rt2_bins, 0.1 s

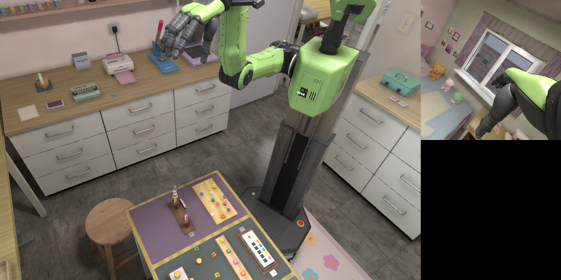R 640 -153 1612, 47 1 -88, 88 1 47, 96, tips 15 -12 123, 21 106 124, 4 106 125, -13 107 122. Base. Camera 1084 237 1925, -58 -42 -70, -62 78 5

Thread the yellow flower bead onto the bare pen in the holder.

0 128 126 128 128 128 128 0 128 128 128 128 128 128 128 128 128 128 128 128 128 128 128
